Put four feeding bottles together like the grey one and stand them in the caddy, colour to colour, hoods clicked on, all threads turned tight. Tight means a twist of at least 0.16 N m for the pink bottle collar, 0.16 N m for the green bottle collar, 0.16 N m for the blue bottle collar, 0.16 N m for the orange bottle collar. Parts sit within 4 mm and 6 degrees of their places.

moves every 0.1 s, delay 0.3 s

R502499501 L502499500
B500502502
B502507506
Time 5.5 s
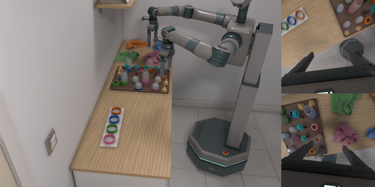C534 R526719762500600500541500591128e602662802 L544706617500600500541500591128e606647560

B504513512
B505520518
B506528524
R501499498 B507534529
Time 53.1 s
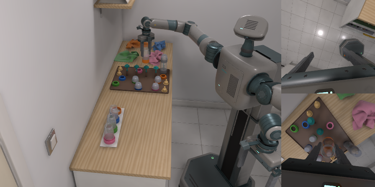C534 R511726718500600501581499559058e594673731 L612706413500600500464500593128e696647417

R472509428
R472509428
R471508428e447500471 Le500500500
R471508428
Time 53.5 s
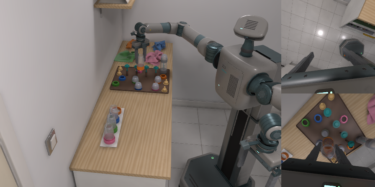C534 R501729693500600501581499559058e578673726 L612706413500600500464500593128e697647417

R471507428
R471508428
R471509428
R471509428
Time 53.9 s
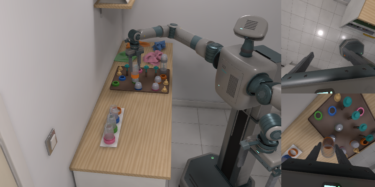C534 R491732668501600500581499559058e560674716 L612706413500600500464500593128e697647417

R472510428e451502448
R471510428e454501445
R471511429
R471512429
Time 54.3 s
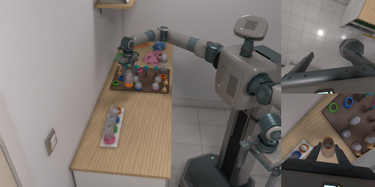C534 R481736643501600500581499559058e542674701 L612706413500600500464500593128e697647417

R473515432
R475517437
R481518452
R488517469
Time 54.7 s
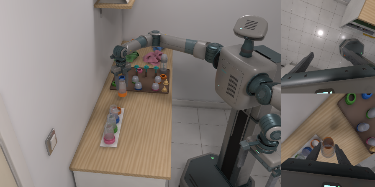C534 R471740618501600500581499559058e527675681 L612706413500600500464500593128e697647417

R495511486
hold
R500501500
hold
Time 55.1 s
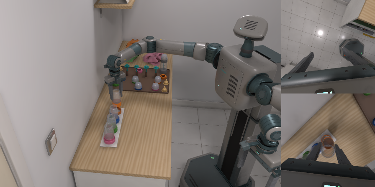C534 R463746599501600501581499559058e519678664 L612706413500600500464500593128e697647417

hold
hold
hold
R501499502
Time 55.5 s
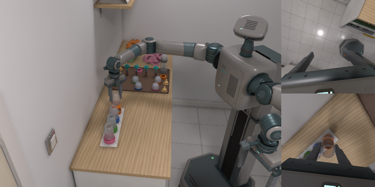C534 R463748598500600500581500559058e518679663 L612706413500600500464500593128e697647417

R501499503
hold
hold
hold
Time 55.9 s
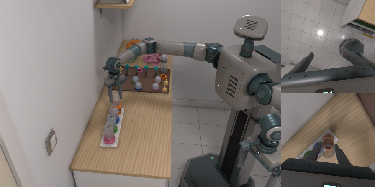C534 R463748598500600500581500559058e518679663 L612706413500600500464500593128e697647417

R501508502
R500517502
R500526503
R500528502
R501524501
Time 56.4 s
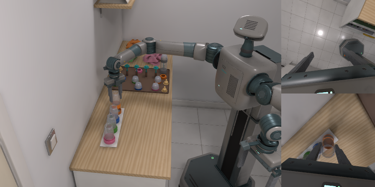C534 R463748598500600500581500559058e518679663 L612706413500600500464500593128e697647417

R501517500
R501508500
R501503501
hold
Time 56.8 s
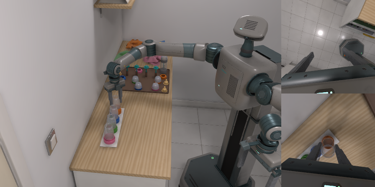C534 R462758599500600500581500559058e519684663 L612706413500600500464500593128e697647417

hold
R501501501500500500516
hold
hold
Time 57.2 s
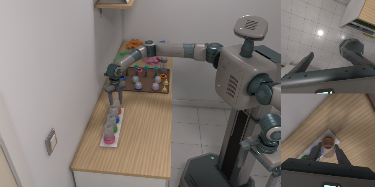C534 R463759599500600500581500559058e519685663 L612706413500600500464500593128e697647417

hold
hold
hold
R500489501
R500477501
